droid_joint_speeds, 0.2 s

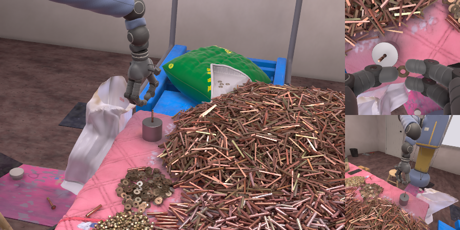R joints 88 0 -118 48 -63 14 -103, 989 46 184, 8 3 -100, -41 -91 -6, 9, tips 0 -18 158, 15 13 160, -15 15 160. Torso joints 514. Camera 1452 -1501 1023, -19 85 -48, 97 24 4

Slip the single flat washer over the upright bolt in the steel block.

[-0.08, -0.21, -0.02, -0.23, 0.09, -0.04, 0.03, 1.00, 0.000, 0.000, 0.000, 0.000, 0.000, 0.000, 0.000, 0.000, 0.000, 0.000]
